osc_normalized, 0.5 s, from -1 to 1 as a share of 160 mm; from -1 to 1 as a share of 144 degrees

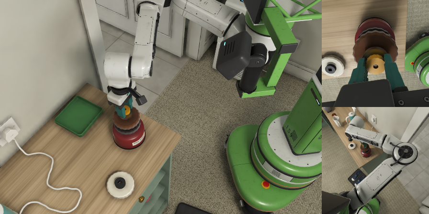R 790 73 181, 0 -1 -100, -60 -80 1, 33. Base. Camera 748 694 1080, -8 -56 -82, -99 14 0

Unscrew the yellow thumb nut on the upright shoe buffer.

[-0.005, 0.002, 0.001, -0.002, 0.002, 0.427, 0.99, 0.000, 0.000, 0.000]
